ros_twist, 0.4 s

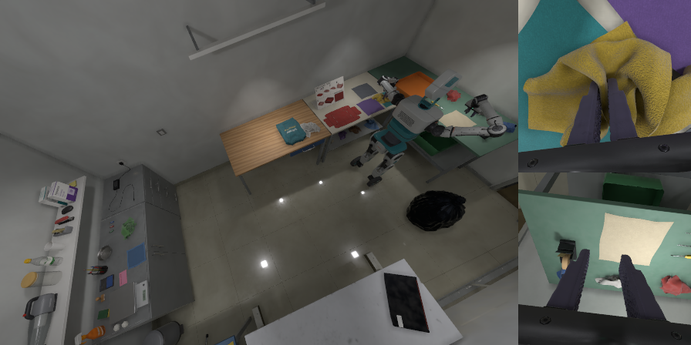R 456 -206 385, 51 -3 -86, 4 100 -1, 40. L 391 588 33, 0 0 -100, -76 65 1, 10. Base. Camera -1638 -685 1852, 5 48 -87, 92 -37 -16

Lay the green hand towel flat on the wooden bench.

right_twist: {linear: {x: -0.008, y: 0.018, z: -0.004}, angular: {x: 0.00, y: 0.00, z: 0.08}}
right_gripper: {position: 0.040}
left_twist: {linear: {x: 0.000, y: 0.000, z: 0.000}, angular: {x: 0.00, y: 0.00, z: 0.00}}
left_gripper: {position: 0.005}
cmd_vel: {linear: {x: 0.000, y: 0.000}, angular: {z: 0.000}}
